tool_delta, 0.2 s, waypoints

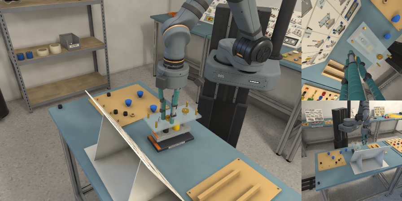R 76 496 675, 0 100 -1, -38 1 92, 26. Base. Camera 678, 1 54 84, 100 -2 0

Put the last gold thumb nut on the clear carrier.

R502532501499500483494 B500500500
